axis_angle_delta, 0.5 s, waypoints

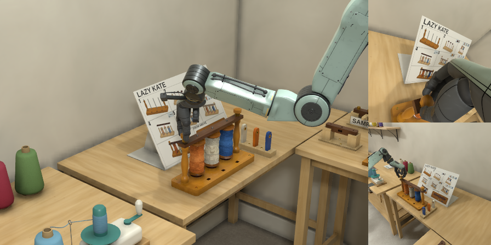R 571 250 200, 0 0 -100, 86 -51 0, 20, tips 19 35 149, 31 74 150, 8 74 150, -13 52 67. Base. Camera -879 1332 1013, 74 -55 -39, -59 -80 1

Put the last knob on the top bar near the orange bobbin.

position: 0.0 0.0 0.0; rotation: 0.00 0.01 -1.00 40.8; gripper: 0.6; thumb: 0.4 1.9 -0.5; index: -0.2 -0.9 -0.3; middle: 0.0 -0.8 -0.4; ring: 0.0 0.0 0.0
base: 0.0 0.0 0.0
